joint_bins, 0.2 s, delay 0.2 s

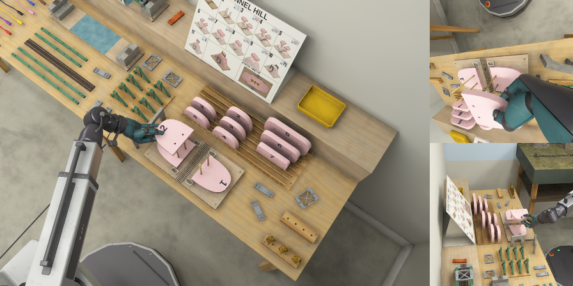R joints -35 84 92 -50 -81 -94, 635 179 156, 71 -71 -5, -8 0 -100, 10, tips 15 34 121, 21 59 122, 4 60 122, -13 60 119, -28 58 108. Torso joints 693. Base. Camera 381 -296 1386, 27 23 -93, 66 -76 0

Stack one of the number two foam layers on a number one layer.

128 126 128 128 130 129 1 128 128 128 128 128 128 128 128 128 128 128 128 128 128 128 128 128 128 128
